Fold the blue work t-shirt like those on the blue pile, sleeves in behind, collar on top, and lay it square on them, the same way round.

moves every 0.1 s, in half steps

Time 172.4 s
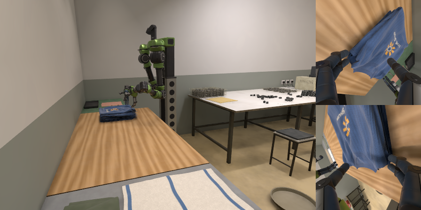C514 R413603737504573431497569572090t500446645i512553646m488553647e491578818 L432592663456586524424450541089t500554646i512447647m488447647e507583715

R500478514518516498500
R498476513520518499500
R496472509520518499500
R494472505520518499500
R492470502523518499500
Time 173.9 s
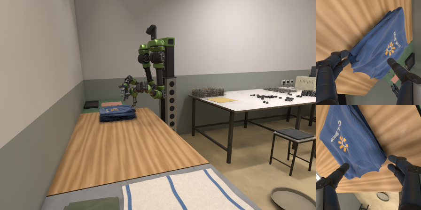C514 R409591737490591459521542588090t500446645i512553646m488553647e483580822 L432592663456586524424450541089t500554646i512447647m488447647e507583715

hold
R501498503t500492500i500508500m500508500 L500496500t500509500i500491500m500491500
R499496502500502500500t500483500i500516500m500516500 L498494499500498500500t500517500i500483500m500483499
R496490502500504500500t500484501i500519500m500514501 L497488498499496497500t500517500i500482500m500484500
R493486500501506498500t500489500m500512500 L495484497t500511500i500488499m500487499
R489480502503508499500t500494500m500507500 L492478494499494497500t500506500i500494500
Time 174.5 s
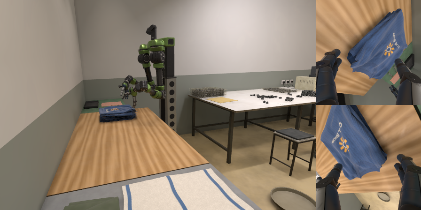C514 R408589738490591459524542588126t500428646i512574646m488571647e483580822 L431591663456587523423451540126t500573646i512427646m488427647e507583714

R486474500504512498500 L488474492499492497500i500498500
R483470500504514498500 L485470490498490496500
R483468500504514498500 L485466490498490496500
R482468502504514498500 L485464490498492496500
R482466502503514499500 L485464490498492496500
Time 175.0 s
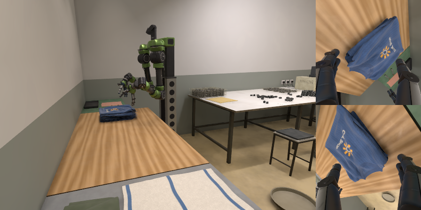C514 R404583738487592463532539586126t500425646i512574646m488574647e477581818 L428585661457588519419453535126t500575646i512426647m488426646e505583710

R482468502506514499500 L485466490498492496500
R482468502506514499500 L483466489498490496500
R482468502506514499500 L485466490498490496500
R483468503503514499500 L485466490498490496500
R486474503503512499500 L488470492498492496500
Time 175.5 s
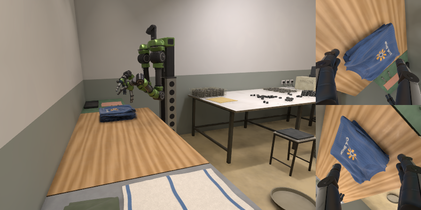C514 R400577738485593467541536584126t500425646i512574646m488574647e471583814 L424578658459590515415456530126t500575646i512426647m488426646e502583704

R489478502503510499500 L490476493498494496500
R492484502503506499500 L495484497499496497500
R494488501 L497488498
L500492500500498500500
hold
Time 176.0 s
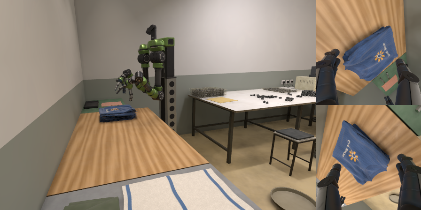C514 R398575738484594469544535583126t500425646i512574646m488574647e467583811 L423575657460591514414458528126t500575646i512426647m488426646e500583701

hold
hold
B497500500
B488500500
B476500500
B462500499
